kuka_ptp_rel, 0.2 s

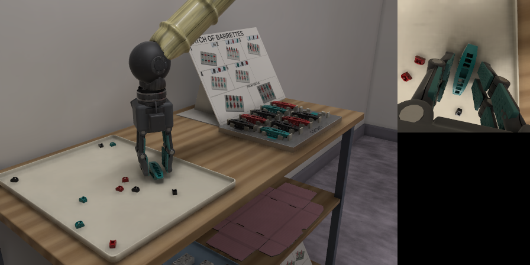R joints 115 24 46 107 -74 -53 -75, 694 -60 37, 0 0 -100, -59 -80 0, 40. Torso joints 597. Base. Camera 157 535 411, 53 -77 -35, -82 -57 -1

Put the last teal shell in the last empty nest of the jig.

PTP_REL {A1 -0.05, A2 0.03, A3 -0.02, A4 -0.03, A5 -0.01, A6 0.02, A7 -0.07}
GRIP(0.0)
